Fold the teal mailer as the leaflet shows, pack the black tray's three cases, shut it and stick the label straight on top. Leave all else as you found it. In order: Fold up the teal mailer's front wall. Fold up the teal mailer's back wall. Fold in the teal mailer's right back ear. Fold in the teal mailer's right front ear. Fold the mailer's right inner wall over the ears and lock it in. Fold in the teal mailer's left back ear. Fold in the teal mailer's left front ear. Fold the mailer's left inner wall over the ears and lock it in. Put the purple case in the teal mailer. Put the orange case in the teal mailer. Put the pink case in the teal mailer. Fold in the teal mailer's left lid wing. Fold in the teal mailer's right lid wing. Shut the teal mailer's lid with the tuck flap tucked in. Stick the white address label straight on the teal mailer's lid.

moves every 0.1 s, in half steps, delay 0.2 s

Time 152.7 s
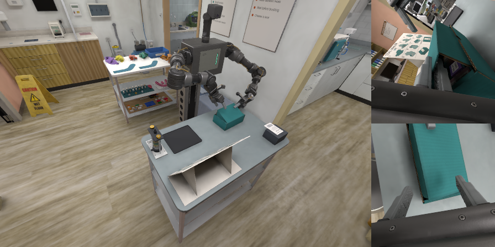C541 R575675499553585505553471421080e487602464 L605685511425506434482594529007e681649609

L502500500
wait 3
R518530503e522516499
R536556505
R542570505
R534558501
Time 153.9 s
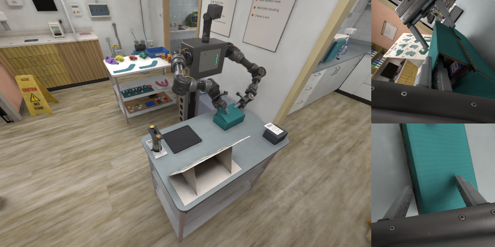C541 R583688499553585505553471421080e496613464 L605685511425506434482594529007e682649609

R502506500 L498498500
L502498502
L519498515500500500500
L537498533
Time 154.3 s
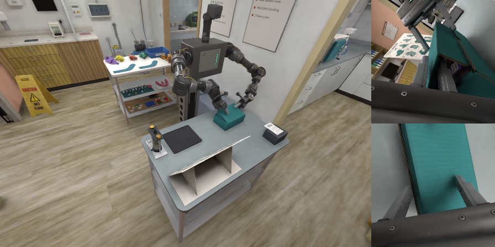C541 R584689499553585504553470421080e496613464 L605685511425505434481594529018e681650609

L556496546e524472549
L560494550e524468553
L558486548
L551476544
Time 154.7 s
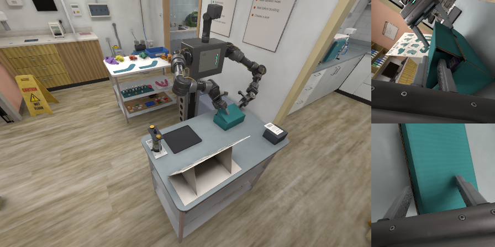C541 R584689499553584504553470421080e496613464 L614684519425505434481594529018e685645617

L545462537
L537456531
L523466517
hold
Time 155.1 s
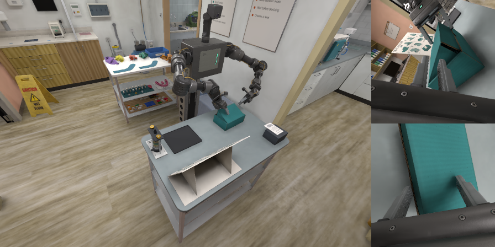C541 R584689499554584504553470421080e496613464 L622679526425505434481594529018e688640625

L502498500
hold
hold
hold
R500508502510500506500
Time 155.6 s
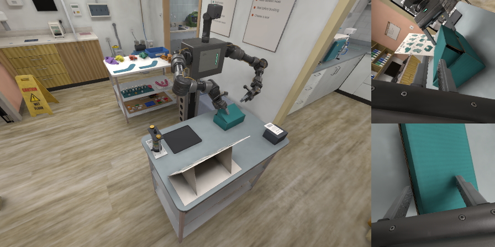C541 R584689499553584504553470421080e496613464 L624676528425505434481594529018e689637628

R502510502518500511500
R502510502527500517500
R504510500529500521500
R502508500531500521500
R502508502531500521500
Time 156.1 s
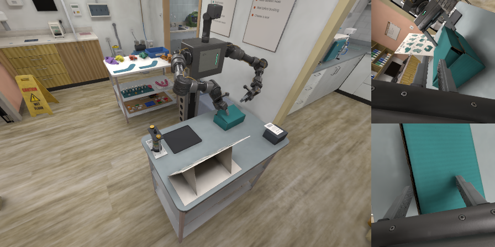C541 R584690500549586512555481419080e497613464 L624676528425505434481594529018e689637628

R500506502527502519500
R502504502523502515500e522496503
hold
R500502500506500504500 L500500500
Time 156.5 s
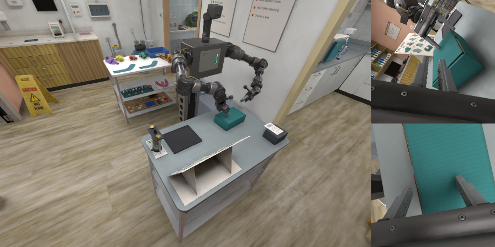C541 R584691500536588530555506417080e502612465 L624676528425505434481594529018e689637628

hold
hold
R498482500 L527502475500498490512
R500462496502500502460 L554504450499496480500
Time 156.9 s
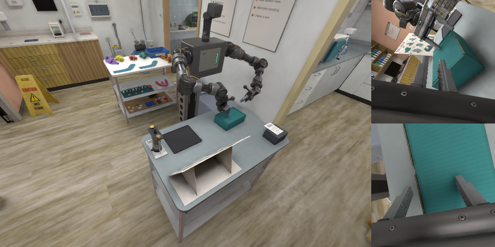C541 R585691500535588533555510417080e503611465 L624676528425505434481594529018e689637628

R505454476500498498460 L578504429499494472500
R510468452496498494460 L584506425499494468500
R515480419492498490460 L588506423499494466500
R519484403490498488460 L589506421499494466500
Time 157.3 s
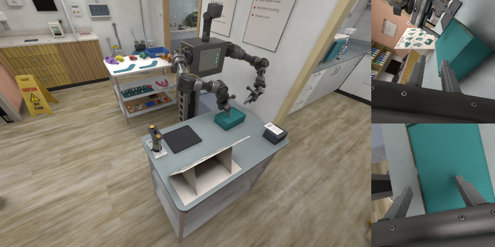C541 R585685498534588534555510417078e502608465 L632677520427513433490595528030e690634624

R515490419492498490460 L589508419499492466500e500466436
R510494454496500492466 L591508419499492466500
R505498484498500496500 L593506419499492466500
L595506419497492464500
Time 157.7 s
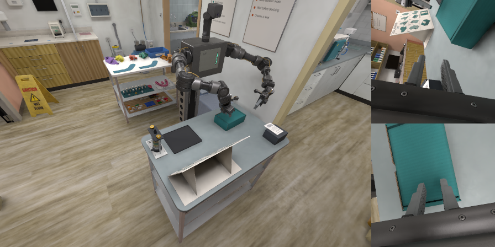C541 R588682482540587529557501418013e500605464 L651678503436529429513595527030e690626610

L595506417497492464500
L593506419499492466500
L582504427499494470500
L568504442499494474500
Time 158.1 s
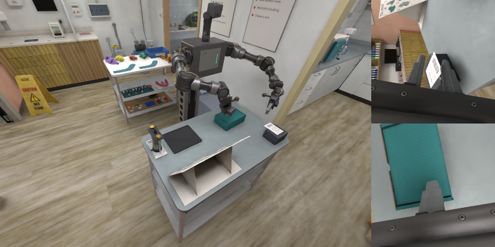C541 R589682481541587529557500418000e500606464 L667679490445540426531591526030e688623599

L541502465499496482500
L518502485
hold
hold
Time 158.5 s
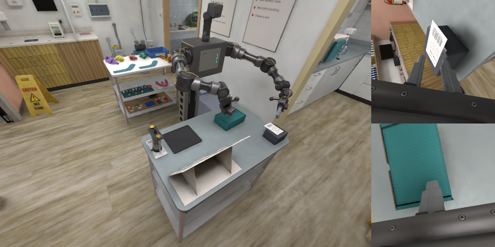C541 R589682480541587529557500418000e500606464 L681680478455548424545585527030e683621586

hold
L500500500
L498502500498500502500
L492514498492500512500
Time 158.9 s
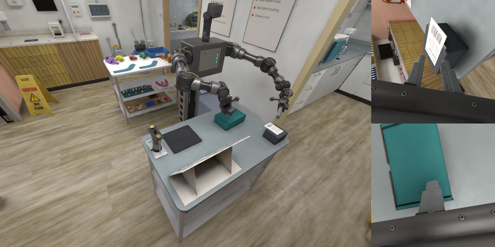C541 R589682481541587529557500418000e500606464 L681680478456548424545585527030e683621586

L486530496487500522500
L478542495485500529500
L476542491485500527500
L472536489489500518500
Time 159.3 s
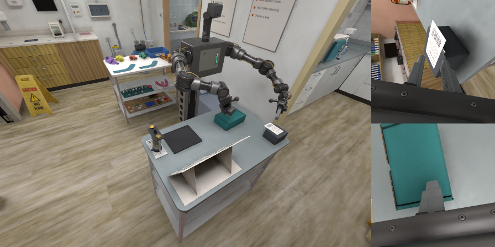C541 R589682481541587528557500418000e500606464 L679684477451538422535591521030e680630586

R498500500 L470528487492500510500
L467516483
L467516481498498502500
L467510481
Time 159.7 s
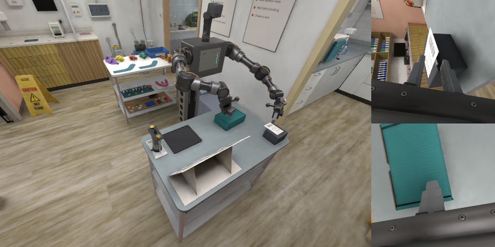C541 R589682481541587529557500418000e500606464 L673690474448529420527595516030e675639583

L473508485
L484502491
hold
hold
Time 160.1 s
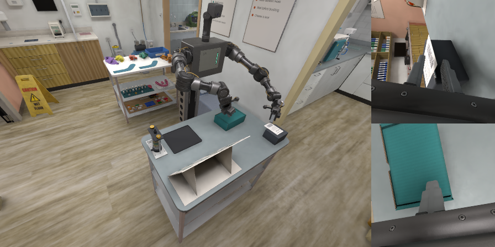C541 R589682481541587529557500418000e500606464 L668692471448528419526595516030e673641581

L500500500500500500470
hold
hold
hold
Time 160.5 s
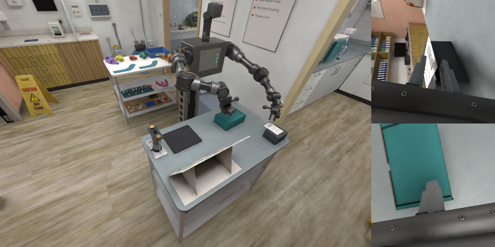C541 R589682481541587529557500418000e500606464 L668692471448528419526595516012e673641581

L500502500
L502496500
L504484498
L506470496
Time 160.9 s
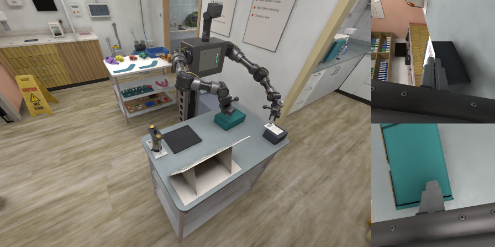C541 R589682481541587528557500418000e500606464 L668691471448527419526595515000e673641581

L508460494
L510454488
L513448484
L515444475
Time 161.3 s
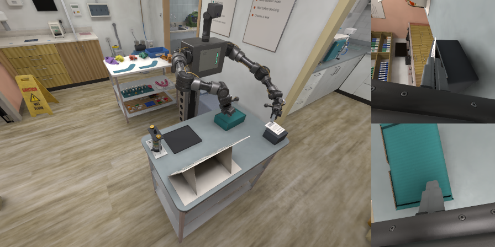C541 R589682481541587529557500418000e500606464 L669685470448528419526595516000e675636581

L517444473
L511462480
L506484490
L500498498
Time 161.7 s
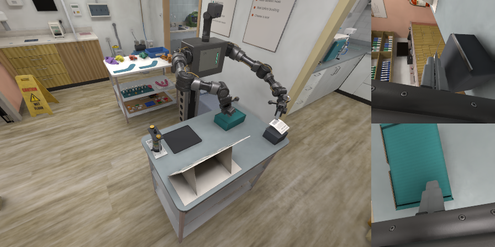C541 R589682481541587529557500418000e500606464 L672675466448528419526595516000e675631578

hold
hold
L470500515
L439500530500500498500
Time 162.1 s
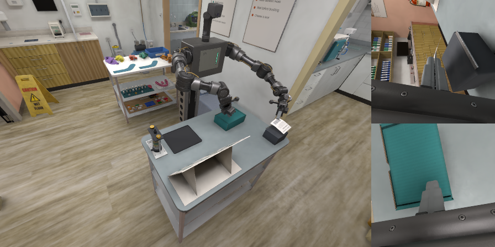C541 R589682481541587529557500418000e500606464 L672675465448528419526595516000e675631577

L411500545502498498500e546488569
L402498551
L396498555502498498500
L392500556
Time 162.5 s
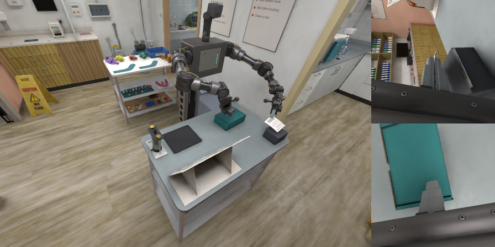C541 R589682481541587529557500418000e500606464 L661675471449529419527595517000e680630586

L390500556502498498500
L390500554
L392500554502498498500
L392502554
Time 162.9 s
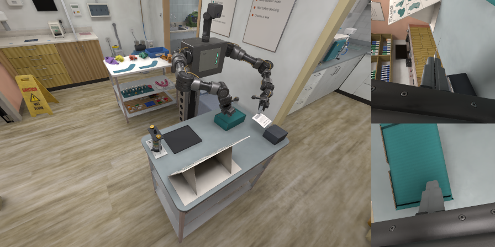C541 R589682481541587529557500418000e500606464 L640675481451531418528594518000e685630596

L392500556502498498500e496516506
L390500556e494518500
L392498554500498498500
L392500554
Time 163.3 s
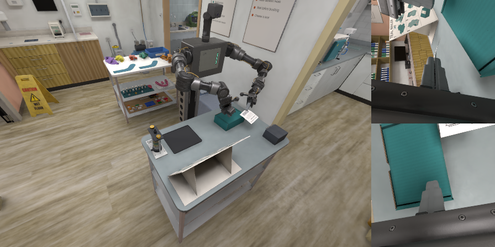C541 R589682481541587529557500418000e500606464 L617675493453532418529594520000e685633599

L396500551502498498500
L402502549
L425500536
L449504526500500498500e482526487
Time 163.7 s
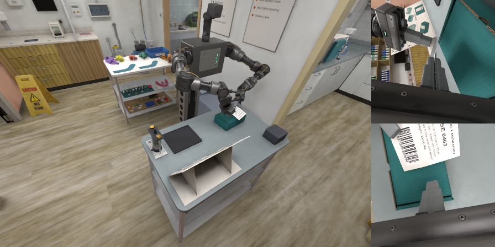C541 R589682481541587529557500418000e500606464 L599675502454533417530593521000e682639597

L476512511e488516492
L492524504
L500532500
L500534500
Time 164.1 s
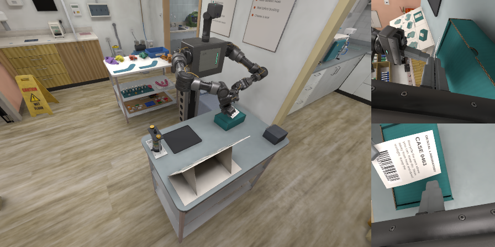C541 R589682481541587529557500418000e500606464 L591677506455534417531593521000e678645595

L500522500
hold
hold
hold
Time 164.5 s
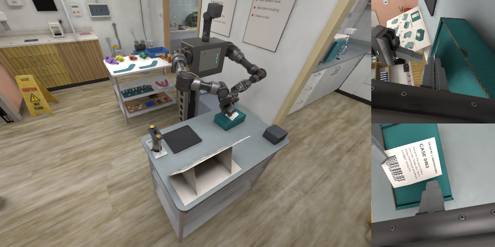C541 R589682481541587529557500418000e500606464 L591682506455534417531593521000e677648596

R518504511 L500506502
R539506523e540498505 L502514502500502500500
R553512532 L502520504500504500500
R551514528 L504520504500504500500
R537518523 L502518502500504500500
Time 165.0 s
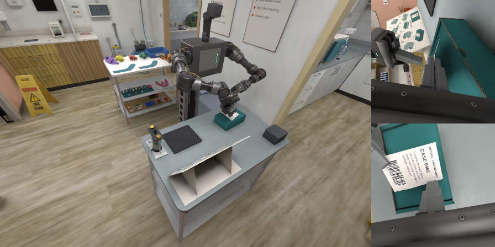C541 R593683483541586529557500418000e506606465 L591683506454534418531593521000e677649597

R520520513 L502514500
R508526506
R504530502
R502530502
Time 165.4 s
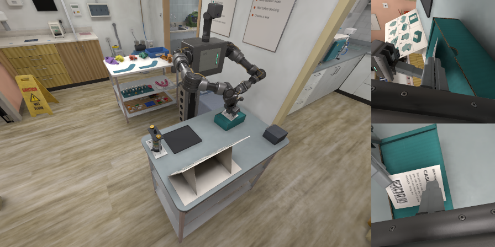C541 R600686487541587529557500418000e512609466 L591686506452534419532593520000e677650598

R502528502 L500500502500500500514
R500518502
hold
L500500498
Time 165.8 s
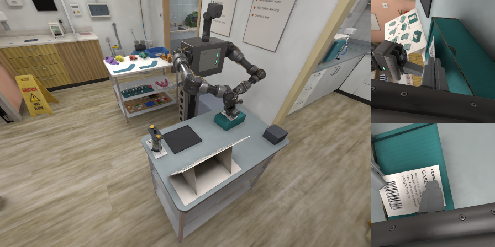C541 R600691487541587529557500418000e512612467 L592687506453534419532593520000e677650598

L500500500
L496500508
R500510500 L491500518
L489500526
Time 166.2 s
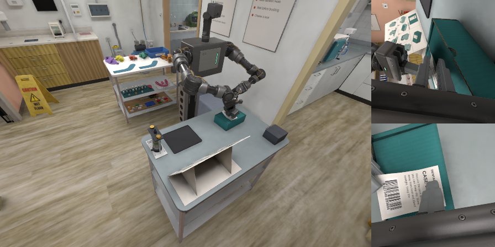C541 R600691487542586528557500418000e512612467 L591686507452534419532593520014e677650598

L491498530
R498504500 L501498532
R496496502500500502528 L515494534
R490482508 L539482539e531468543
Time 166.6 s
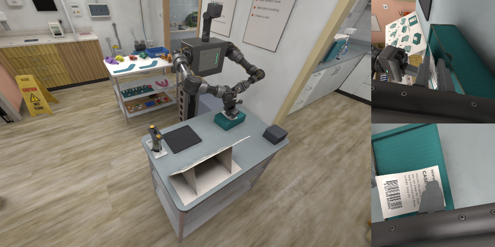C541 R600691487542586528557500418000e512612467 L589686511453534419532593520014e677652601

R485470517 L556468546500500500540
R473472533 L568454550500500500540
R464488547 L570450550500500500540
R464500551 L567448544500500500538
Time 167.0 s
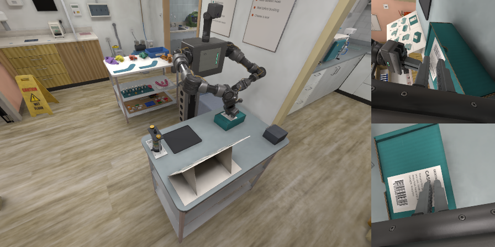C541 R599689489541587529557500418013e511610466 L595683518453534419532593520018e682647609

R471508543 L557452536
R483520527 L537466525
R490530514e494514500 L520482513
R496528504498500498500 L506494504
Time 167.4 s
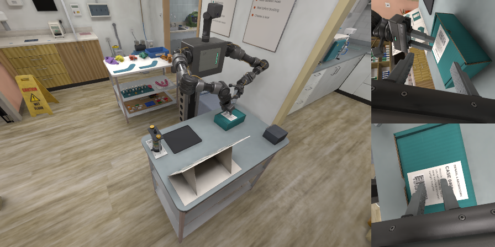C541 R592687497541587528557500418028e506611465 L608674527453534419532593520070e689635623

R498518500496500496500
R500508500490500492500
R498506500486500490500
R498506500488500494500
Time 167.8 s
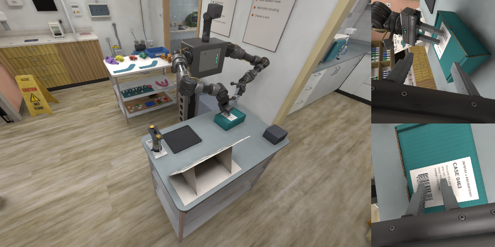C541 R591692499543586527557497418028e504614465 L610671529453534419532593520070e690633626

hold
hold
R498508500500500500500
hold
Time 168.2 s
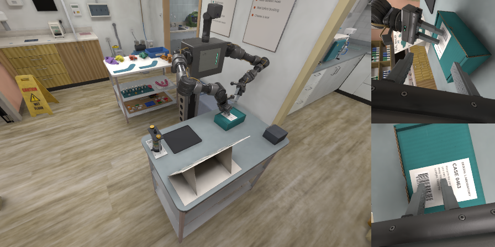C541 R591691499546586521556490418028e503614465 L610672529453534419532593520070e690633626

hold
R496494498506500506500
R494480494512500512500
R494462488514500510500
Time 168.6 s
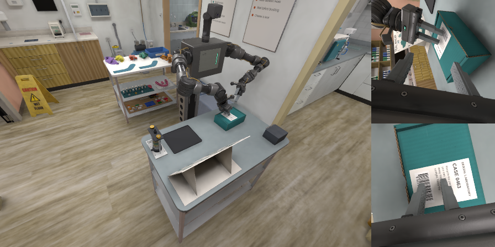C541 R591691499547586522556490418028e503614465 L610672529453534419532593520070e690633626

R485452484510500508540
R469446469504500504540
R453442456502500502540
R438442442500500500535
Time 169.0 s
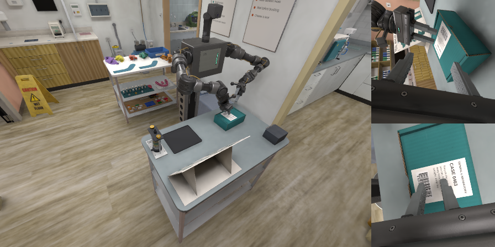C541 R590686497542586528556499417030e502610465 L610672529453534419532593520070e690633626

R430444434e420454497
R432452436 L500500500
R442460444
R465478467
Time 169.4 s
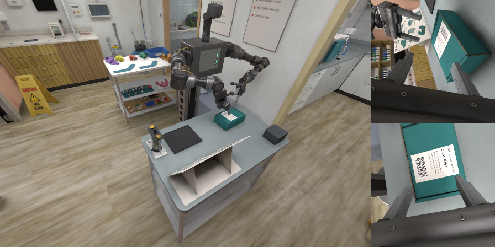C541 R577674486541587528556500417080e486599464 L610671529453534419532593520070e690632626

R485490484
R498498498
hold
hold
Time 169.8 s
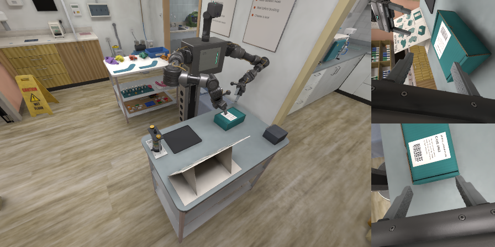C541 R571670480541587528556500417080e482598464 L610672529453534419532593520070e690632626

hold
hold
hold
hold
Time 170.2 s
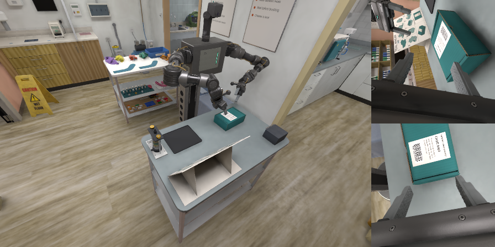C541 R571669480541587528556500417080e482598464 L610672529453534419532593520070e690632626

hold
hold
hold
hold
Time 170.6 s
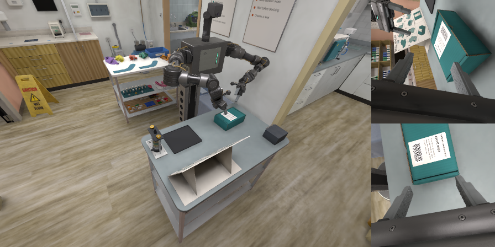C541 R571669480541587528556500417080e482598464 L610672529453534419532593520070e690632626

done
